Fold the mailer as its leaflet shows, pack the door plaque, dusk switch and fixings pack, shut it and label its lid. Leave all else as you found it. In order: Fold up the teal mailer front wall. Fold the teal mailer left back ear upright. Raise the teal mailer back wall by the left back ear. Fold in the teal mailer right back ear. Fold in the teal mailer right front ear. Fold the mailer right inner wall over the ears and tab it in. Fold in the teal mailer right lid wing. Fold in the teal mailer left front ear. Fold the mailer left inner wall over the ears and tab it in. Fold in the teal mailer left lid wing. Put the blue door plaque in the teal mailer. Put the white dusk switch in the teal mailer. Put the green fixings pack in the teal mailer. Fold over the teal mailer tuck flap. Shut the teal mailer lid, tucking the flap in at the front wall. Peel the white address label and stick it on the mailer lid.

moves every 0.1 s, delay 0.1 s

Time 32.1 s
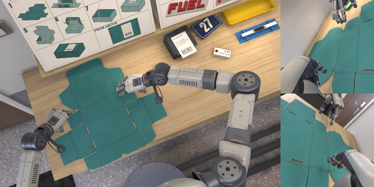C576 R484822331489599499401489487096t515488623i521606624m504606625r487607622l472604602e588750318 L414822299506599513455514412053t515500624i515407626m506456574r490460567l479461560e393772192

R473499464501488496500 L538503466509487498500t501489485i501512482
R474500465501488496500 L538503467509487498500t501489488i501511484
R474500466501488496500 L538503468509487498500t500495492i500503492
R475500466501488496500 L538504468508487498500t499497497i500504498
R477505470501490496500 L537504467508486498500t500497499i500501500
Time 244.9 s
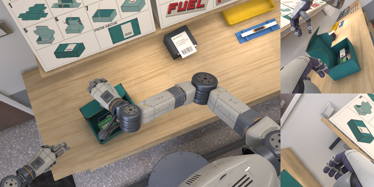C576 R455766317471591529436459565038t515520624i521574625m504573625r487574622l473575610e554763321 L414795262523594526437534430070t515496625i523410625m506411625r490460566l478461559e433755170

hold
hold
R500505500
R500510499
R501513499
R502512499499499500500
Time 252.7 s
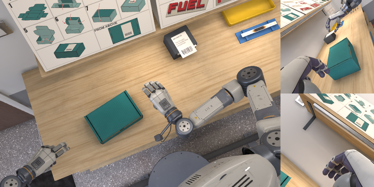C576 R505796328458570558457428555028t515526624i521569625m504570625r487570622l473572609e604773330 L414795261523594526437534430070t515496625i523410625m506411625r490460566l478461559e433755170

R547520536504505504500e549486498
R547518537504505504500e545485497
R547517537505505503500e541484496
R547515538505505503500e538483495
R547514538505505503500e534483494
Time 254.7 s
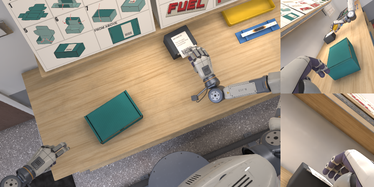C576 R551814375461553575475415547029t515525624i521569625m504570625r487570622l473572609e642758327 L414795261523594526437534430070t515496625i523410625m506411625r490460566l478461559e433755170

R498500504
hold
hold
hold
Rt500504500i500495500m500496500r500494500l500495500
hold
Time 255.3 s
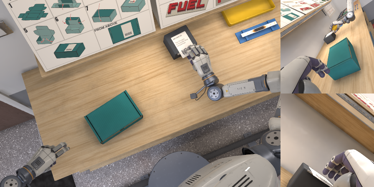C576 R550814377461553575475415547029t515525624i521569625m504569625r487570622l473572609e641758328 L414795261523594526437534430070t515496625i523410625m506411625r490460566l478461559e433755170

Rt500504500i500495500m500496500r500494500l500495500
Rt500504500i500495500m500496500r500494500l500495500
Rt500504500i500495500m500496500r500494500l500495500
Ri500494500m500496500r500494500l500495500
Rt500504500i500494500m500496500r500494499l500495500
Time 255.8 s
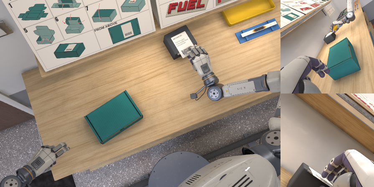C576 R551814377461553575475415547015t515531624i521561626m504563625r487560622l473563609e641758328 L414795261523594526437534430070t515496625i523410625m506411625r490460566l478461559e433755170

Rt500504500i500494500m500496500r500494499l500495500
Rt500504500i500494500m500496500r500494500l500495500
Rt500504500i500496500m500496500l500495500
Rt500504500i500499499m500496500l500495500
Rt500504500m500495500r500500499
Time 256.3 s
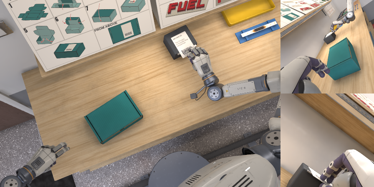C576 R551813377461553575475415547004t515536624i521555626m504557625r487552622l473556609e641758328 L414795261523594526437534430070t515496625i523410625m506411625r490460566l478461559e433755170

Rt500499500m500495500
Rt500502500i500498500m500501500r500499499l500497500
Rt501507498i499495499m500499499
Rt501510497
R500497501t501510497i499494498m500496499r501499500
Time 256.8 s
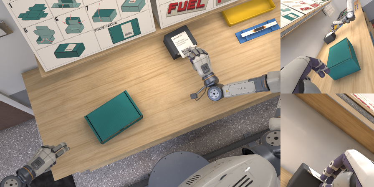C576 R551814377461553575475415546002t515537625i521554626m504555625r487552621l472551609e641758328 L414795261523594526437534430070t515496625i523410625m506411625r490460566l478461559e433755170

R499491502
R498485504i500493497m500496498r501498499
R498483505t501508497i500493497r500497499l500499500
R497482505t501509497i500493498
R497482506t501510497i499493498m501497499r500499500e502489504
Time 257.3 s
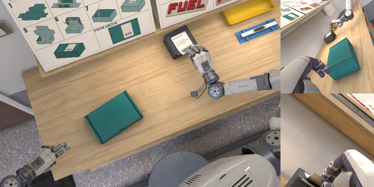C576 R550808378461553575475415547000t515541623i521552625m504553625r488551621l473550609e642756328 L414795262523594526437534430070t515496625i523410625m506411625r490460566l478461559e433755170

R497482506t501511496i499492497
R497483506r500499500
R498481504i500491496r500499500
R500477501
R501473498
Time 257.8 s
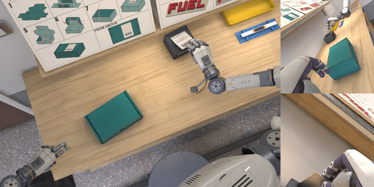C576 R549798381461553575475415547000t515541624i521552625m505553625r488549621l473550609e644751329 L414795261523594526437534430070t515496625i523410625m506411625r490460566l478461559e433755170

R501472496
R501478497
R501488499
hold
R500500500
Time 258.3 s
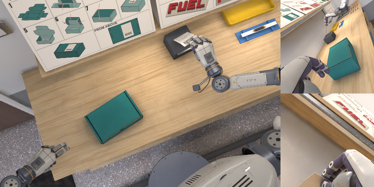C576 R549788379461553575475415547000t515541624i522552625m505553625r488549621l473550609e648746328 L414795261523594526437534430070t515496625i523410625m506411625r490460566l478461559e433755170

hold
R497500497 L502500503t500496500i500506500m500506500
R485500485 L513503519497501503500t500490500i500512500m500512500
R471499471500499500500e479514509 L526506537493503507500m500512500e495507523
R462500464500498500500e471518511 L533508548491503509500t500490500i500510500m500505500
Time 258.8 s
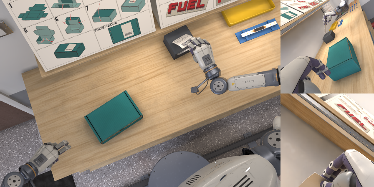C576 R546788375460553575475415547000t516541624i522552625m505553625r488549621l473550609e647747329 L417796266521595523436531430056t515490625i523419626m506419625r490460566l478461559e433756172

R460499463 L534508550491503509500t500493500i500505500m500505500
R461500462500499500500 L535508549491503508500t501494499i500504499m500505499l501500500
R461499461500498500500 L535508549491503509500t500498500i500501500m500503500
R461499462e461524504 L535508548492502509500t501491498i500505499m500504499r500500499
R461499463500498500500e458523503 L533507546493502508500t499500500i500499500m500499500r500500501
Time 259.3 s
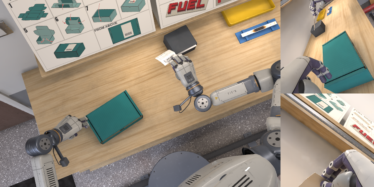C576 R526788356458553574474415546000t516541624i522552625m505553625r488549621l473550609e631759333 L434801290506600506429508430040t515481624i523426625m506426625r490460566l479461559e431763193

R461499462e455523500 L521504530495502505500t500501500i500499500
R461499462500498500500e454524496 L509502512r500500501
R461498461e454522493 L501500500500500501500
R460498461500498500500e453521490 Lt500501500
R460499462e452519487
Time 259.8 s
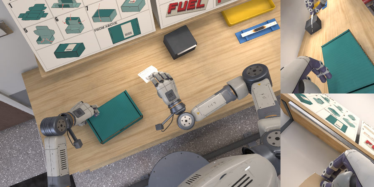C576 R506787337457553573473415545000t516541624i522552625m505553625r488549621l473550609e609771332 L441802300500600499427500431040t515480624i523426625m506426625r490460566l479461559e432765207

R461500463500498500500e451517485
R461501463e452516482
R460501462500498500500e453515479
R460502462e454513476
R460504462500498500500e456510474
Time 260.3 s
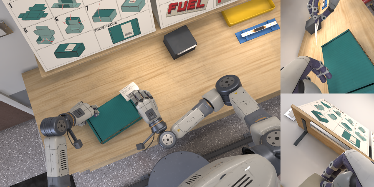C576 R486787318455553572472415544000t515541624i522552625m505553625r488549621l473550609e585779324 L441802300500600500427500431040t515481624i523426625m506426625r490460566l479461559e432765207

R461506463e458508472
R463507466499498500500e462506471
R476505478
hold
hold
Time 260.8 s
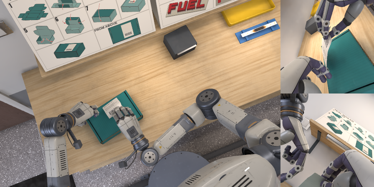C576 R470790303453553571471415544000t515541624i522552625m505553625r488549621l473550609e566783311 L441802300500600500427500431040t515481624i523426625m506426625r490460566l479461559e432765206

hold
Rt500510497m500496498
L499500500
hold
R500504500
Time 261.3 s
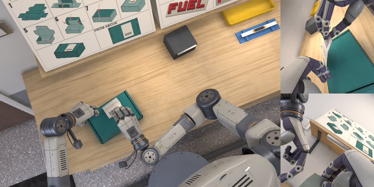C576 R470790303453553570470415544000t515541624i522552625m504553625r488549621l473550609e566783311 L441802300500600500427500431040t515481624i523426625m506426625r490460566l479461559e432765206

R500509500
R500512500
R500511499
R502511497499500499500
R504511494498500499500
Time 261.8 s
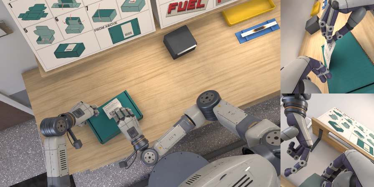C576 R470794303453553570470415544000t515541624i522552625m504553625r488549621l473550609e566784309 L441802300500600500427500431040t515481624i523426625m506426625r490460566l479461559e432765207

R505512492497500498500
R505512492496500497500 L503501502
R505512493496500497500e501503497 L515503510
R504512494496500497500 L529505519
R504513495495500497500 L537506525
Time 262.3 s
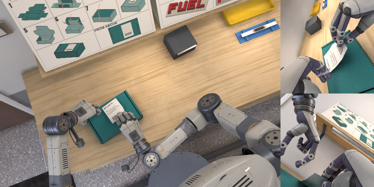C576 R472801299455559567467419549000t515541624i522552625m504553625r488549621l473550609e568787307 L445803302500600500427500431040t515481624i523426625m506426625r490460566l479461559e433766208

R503514496494500496500 L538506526
R503514497494500496500 L538506525
R502513497495500496500 L536507524
R501508498497500498500 L524512515
L509517506
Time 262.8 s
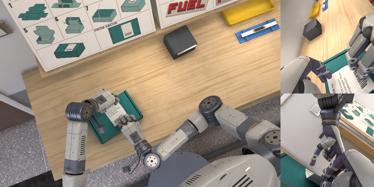C576 R474807297459567562462426556000t515541624i522552625m504553625r487550621l473550609e569789305 L463806315500600500427500431040t515481624i523426625m506426625r490460566l479461559e438771220

Rr501497499 L501519500
L499516500
L499510500
R500501500499500500500 Lm500499501
R499501501
